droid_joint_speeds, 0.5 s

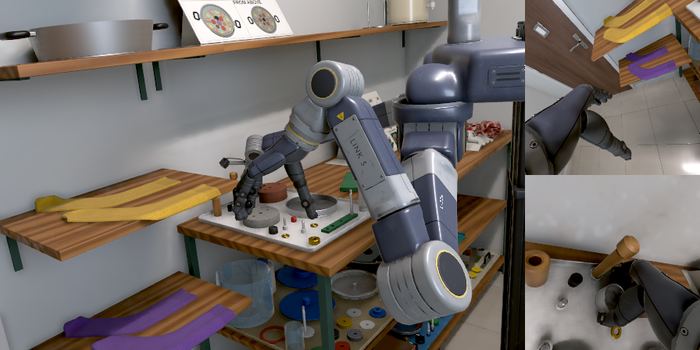R joints 23 73 -83 26 41 -62 71, 709 -388 26, 0 0 -100, 57 -82 0, 71, tips 15 4 125, 24 89 125, 6 89 125, -10 40 66, -22 39 60. L joints -92 -66 144 128 82 -113 20, 322 351 283, 0 0 -100, -100 0 0, 96, tips 15 12 123, 21 -106 124, 4 -106 125, -13 -107 122, -28 -104 102. Torso joints 559. Base. Camera 42 1071 567, 37 -89 -27, -93 -36 -9

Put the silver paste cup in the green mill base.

[0.00, 0.00, 0.00, 0.00, 0.00, 0.00, 0.00, 0.43, 0.000, 0.009, 0.000, 0.000, -0.014, 0.000, 0.000, -0.014, 0.000, 0.000, 0.000, 0.000, 0.000, 0.000, 0.000, 0.00, 0.00, 0.00, 0.00, 0.00, 0.00, 0.00, 0.00, 0.000, 0.000, 0.000, 0.000, 0.000, 0.000, 0.000, 0.000, 0.000, 0.000, 0.000, 0.000, 0.000, 0.000, 0.000, 0.000, 0.000, 0.000, 0.000]
